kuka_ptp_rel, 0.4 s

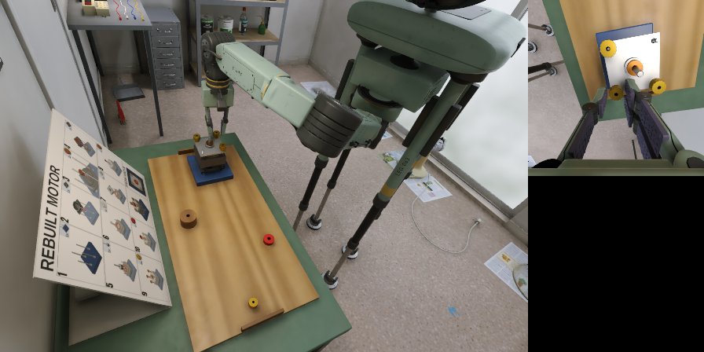R joints -11 113 81 110 65 90 -159, 520 -333 144, 0 0 -100, 86 -52 0, 26. Torso joints 571. Base. Camera 975 207 646, -58 -42 -69, -68 72 14

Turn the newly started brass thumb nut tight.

PTP_REL {A1 0.70, A2 -3.92, A3 -2.56, A4 -0.02, A5 2.69, A6 3.69, A7 29.71}
GRIP(11.8)
